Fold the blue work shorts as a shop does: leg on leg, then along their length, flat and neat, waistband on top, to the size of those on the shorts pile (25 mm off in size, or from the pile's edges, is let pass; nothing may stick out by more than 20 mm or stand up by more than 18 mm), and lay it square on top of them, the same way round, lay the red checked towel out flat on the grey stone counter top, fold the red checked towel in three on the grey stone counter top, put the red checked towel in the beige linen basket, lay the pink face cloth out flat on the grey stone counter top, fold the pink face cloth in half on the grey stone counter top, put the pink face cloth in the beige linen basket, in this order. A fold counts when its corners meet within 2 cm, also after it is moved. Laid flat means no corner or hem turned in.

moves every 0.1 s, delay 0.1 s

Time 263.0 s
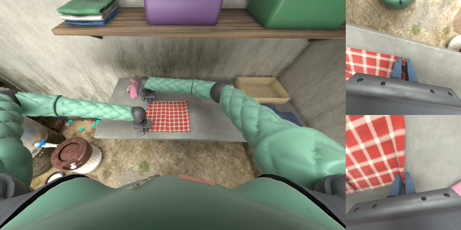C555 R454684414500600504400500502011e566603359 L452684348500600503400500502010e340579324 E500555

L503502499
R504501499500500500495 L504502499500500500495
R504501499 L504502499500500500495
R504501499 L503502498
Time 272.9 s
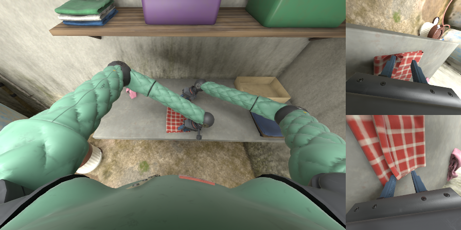C555 R517678414441581508419441500041e639610323 L514678345442580514419441497042e436581368 E500555

R499495499500500498497 L499495499500500498497
R499491498500500495488 L499491500501500495500
R497487497499500491500 L498487503502501491488e483489502
R495485495498500487482e488483521 L498486504502502488480e477487502
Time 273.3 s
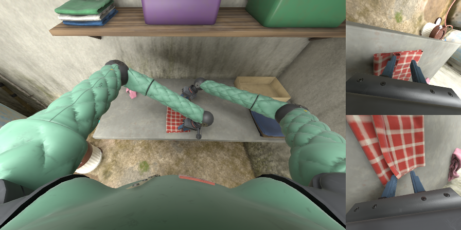C555 R517676413445583508416445500029e639609324 L514675346446583515416446497030e434580368 E500555

R493487494498499485500e484482524 L498489507503502486500
R493492493498499485494 L498493510503502485494
R492497491498500486500 L495497512502502486500
R491500489498500487496 L493500514502502487496
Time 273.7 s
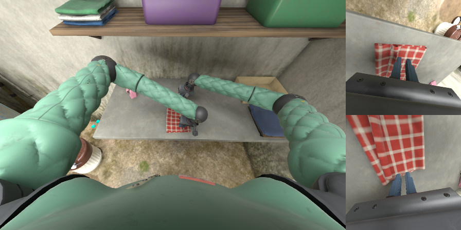C555 R515672411462592505408462501012e635601332 L514672349462591519408462498013e422575369 E500555

R491502488499500488500 L491503514501501489500
R490503488499500489493 L490504513501501490493
R491505488499500489500 L491505512501501489500
R491506489499500489500 L492506511501501489500e470503491
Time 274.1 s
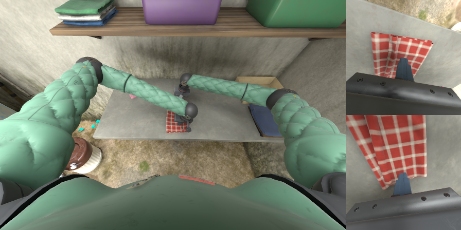C555 R511674406481598502402481502000e628599338 L511674356481596521402481500000e408575366 E500555

R494510492499500492500 L494510508501501492500
R498513495499500495500 L498513504501501495500
R502515497 L501515501
R504514498e495505500 L504513500
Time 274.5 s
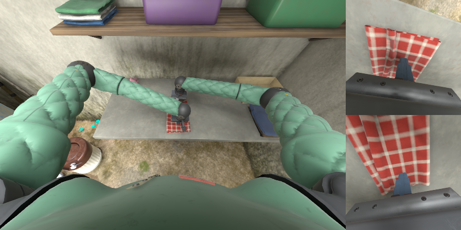C555 R510679404492600500400492502000e623599342 L509679359492597522400491501000e399577363 E500555

R510508499 L510507499
R515501500 L516502498
R518499499 L518499497e518505504
R518498500 L518498497e519504504
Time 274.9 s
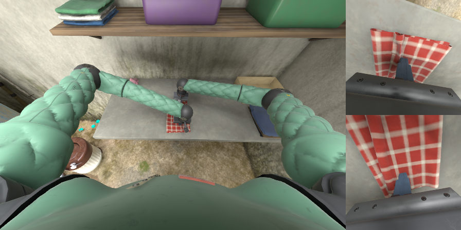C555 R515682404491600501400491502000e625600340 L514682359492597522400491501000e403581363 E500555

R517498501 L517498497e518503504
R517498501 L517498496e518504503
R516498502 L516498494e516505502
R514497505 L515498491e515507501
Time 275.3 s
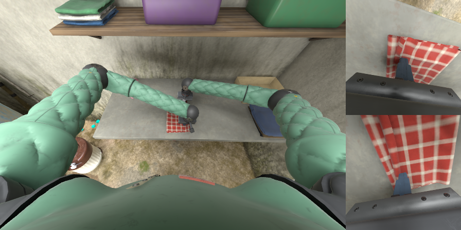C555 R521682404491600501400491502000e630599337 L521682358491597522400491501000e410582365 E500555

R508498510 L509499486e510505501
R502498513 L503499483
R499498515 L500498481
R499499516 L500499480
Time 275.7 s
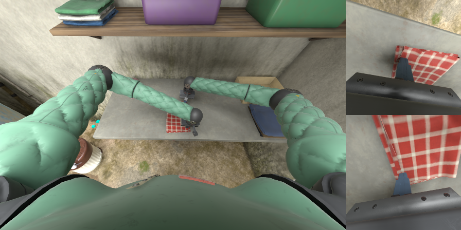C555 R525682409491600500400491502000e631598337 L525682352492597522400491501000e415584365 E500555

R500499516 L500499481
R500498517 L499499480
R499498517 L499499480e503504499
R499497515 L500498481e504502500
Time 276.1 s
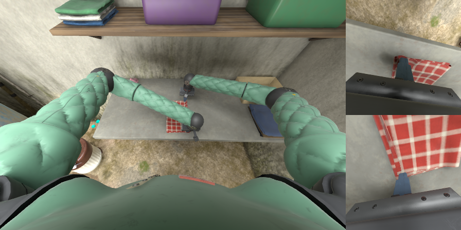C555 R526682417491600500400491502000e628598339 L525682344492597522400491501000e416587364 E500555

R500491510 L500492486
R501485505 L501486490
R501481501 L501482494
R501481499e499491505 L501482496
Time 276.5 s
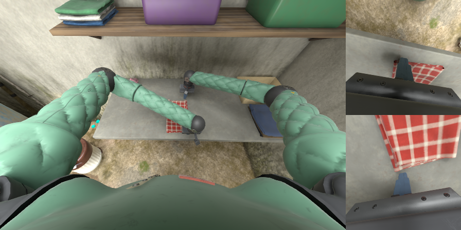C555 R527678421491600500400491502000e626596341 L526678339492597523400491501000e418587365 E500555

R501484499e498493505 L501485497
R500488500 L500488499
R500494499
R499497499
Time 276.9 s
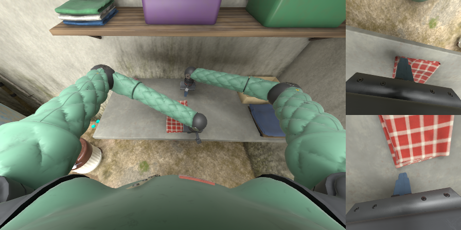C555 R527673421491600501400491502000e628592342 L526673338492597522400491501000e418584366 E500555

hold
hold
R500498495500500499510
R501499490500500498514
R501500486501500497500
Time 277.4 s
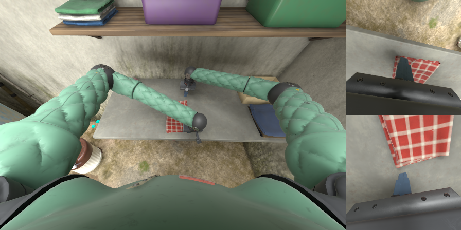C555 R527672420492600500400492502000e628592341 L526672338492597522400491501000e418584366 E500555

R501501483501500495508
R502504482501500495500
R501506483500500496500 L499498499
R500510487500500497500
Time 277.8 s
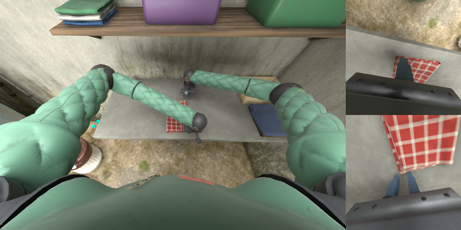C555 R528674414498600502400498502022e630592341 L526672338492597522400491501000e418584366 E500555

R499513491
R500513495
R500508498
R499503499
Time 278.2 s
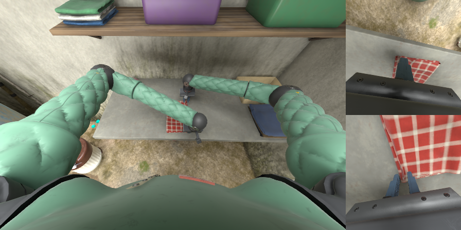C555 R528679410500600502400500502022e629595339 L526672338492597522400491501000e418584366 E500555

R499500499
hold
R499498499500500500490
hold
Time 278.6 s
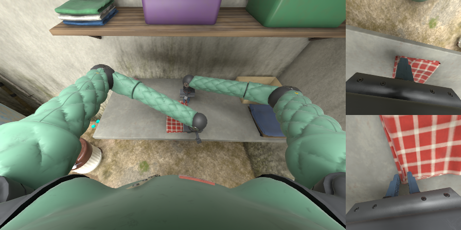C555 R528681410500600502400500502022e629596339 L526672338492597522400491501000e418584366 E500555

hold
hold
R499499499500500500488
hold
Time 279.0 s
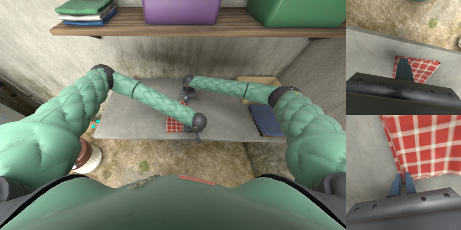C555 R528681411500600501400500502012e629595339 L526672338492597522400491501000e418584366 E500555

hold
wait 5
R499494500e495497504
R499491502
R499491505
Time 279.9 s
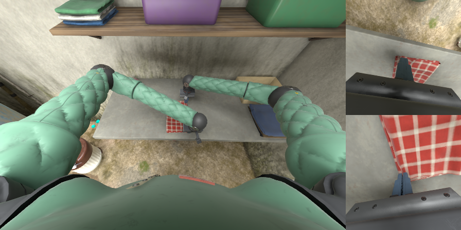C555 R528680411500600501400500502002e629595340 L526672338492597522400491501000e418584366 E500555

R499495506
R500498507
R500501506
R500504503
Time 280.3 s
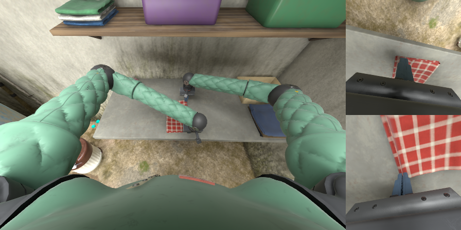C555 R528679413500600501400500502002e628594341 L526673338492597522400491501000e418584366 E500555

R499505500
R499503499
hold
hold
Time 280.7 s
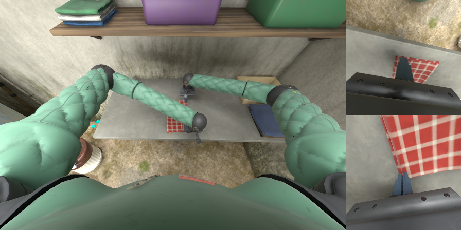C555 R529681414500600501400500502002e627595341 L526673338492597522400491501000e418584366 E500555

R499498499500500500512 L496502505496500497500
R499498499500500500522 L492505510491500494500
R499499499 L490508513489500493500e468503492
R498500499 L491511512489500494500
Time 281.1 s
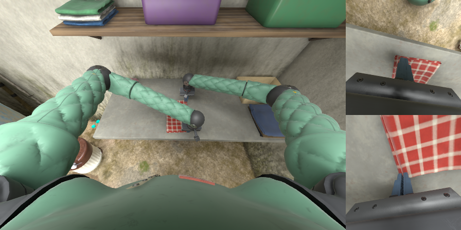C555 R528681415500600501400500502013e627595341 L525674341495599516400495501000e411585365 E500555

R499501499 L495513507493500497500
R500502499 L498515503
R501502499 L501512500
R502502499 L502509500
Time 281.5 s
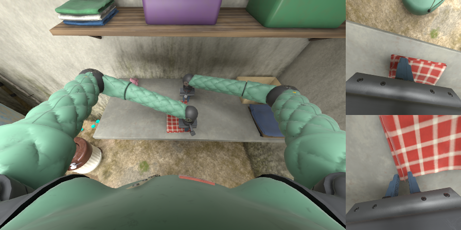C555 R529682414500600501400500502024e628596340 L523680344500600505400500502000e405587362 E500555

R504501499 L505504499
R507500499 L508501498
R509498499 L509499499e511500503
R509498499 L509499499
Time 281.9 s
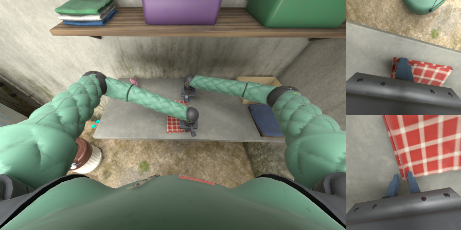C555 R531683414500600501400500502024e629596340 L525683345500600505400500502000e407589362 E500555

R509499499 L510499499
R508499499 L509499498
R505499499 L505499499
hold
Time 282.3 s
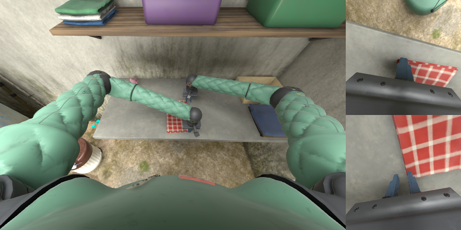C555 R534683414500600501400500502024e631595338 L529683345500600505400500502000e412590363 E500555

hold
R500498499 L500499499
R503498499 L504499499
R506496499501500500504e499498502 L508497499500500500514
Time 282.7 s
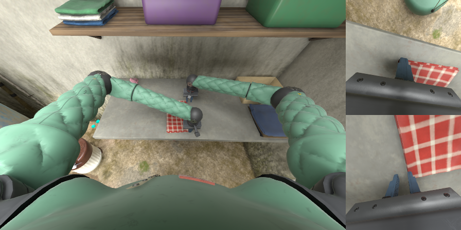C555 R535683414500600501400500502024e632595338 L530683345500600505400500502000e412590363 E500555

R505491498 L507492499
R502485498500500500508 L504486498500500500529
R495480497 L497480497
R490477495500500500504 L492477497500500500508e493486503
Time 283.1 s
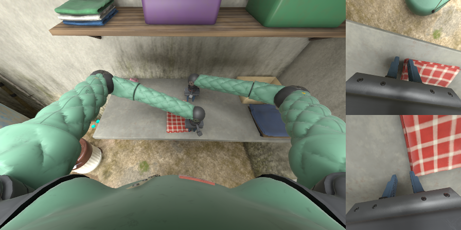C555 R537680414500600502400500502034e634593337 L533680344500600505400500502030e414589363 E500555

R487479494 L491479497
R488483495 L493483497
R493491497 L496491498
hold
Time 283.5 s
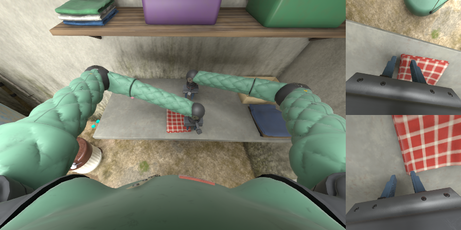C555 R533672413500600502400500502038e634590339 L530672344500600505400500502038e411584365 E500555

L499499499
R499498499
hold
hold
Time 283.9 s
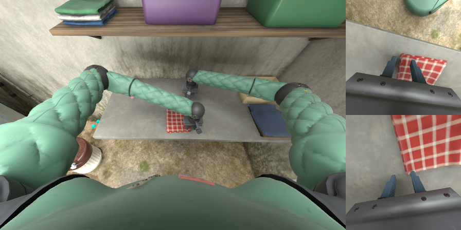C555 R533671412500600502400500502038e633590339 L530671343500600505400500502038e411583365 E500555

R498498498
hold
L499499499
hold
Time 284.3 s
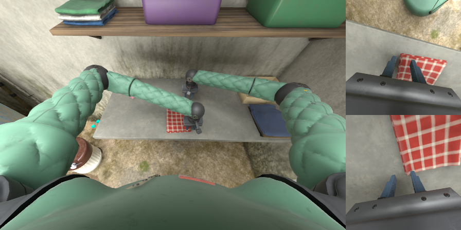C555 R532671412500600502400500502038e633590339 L530671343500600505400500502038e411583365 E500555

hold
R497498496499500499497 L498498502502500500497
R495498493498500499490 L497498506503500500491
R494499489497500500500 L495499511504500500500
R493499487496500500493 L494500515505501500493
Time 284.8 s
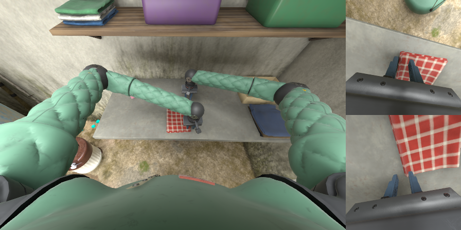C555 R531671410500600500400500502028e633591339 L529671346500600508400500502029e411583365 E500555

R492499486496500500500 L495500516506501500500
R491500486496500500493e491502505 L495500516507500500492e498495501
R492501485495500500500 L495500516507500500500e499495501
R493501486495500500495 L495501515507500500495e498498500
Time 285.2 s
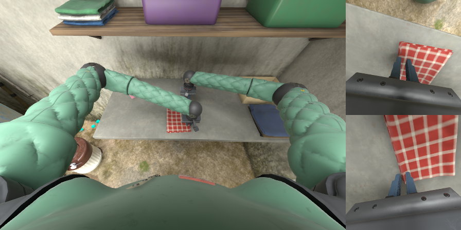C555 R528672405500600494400500502014e632591339 L527672353500599517400500502014e409581365 E500555

R494502485495500499500 L495502515507500500500e498499500
R494502486495500500500 L496502515506500500500e498499500
R494504487496500500500 L496504515505500500500e498499500
R495506488498500500492 L496506513504500500493
